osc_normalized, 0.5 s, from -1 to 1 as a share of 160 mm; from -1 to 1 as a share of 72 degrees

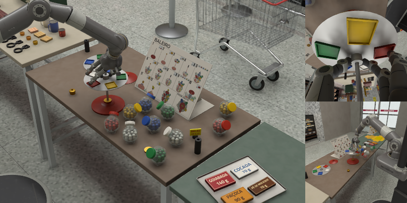R 703 -4 211, -12 46 -88, -99 -8 10, 27, tips 0 -24 175, 30 97 176, 0 26 178, -30 94 176. Base. Camera 165 -2018 1493, 30 76 -58, 93 -38 -1

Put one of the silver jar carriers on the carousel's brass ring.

[0.001, -0.001, -0.550, -0.002, -0.003, 0.001, 0.84, 0.000, 0.000, 0.000, 0.000, 0.000, 0.000, 0.000, 0.000, 0.000, 0.000, 0.000, 0.000, 0.000, 0.000, 0.000]
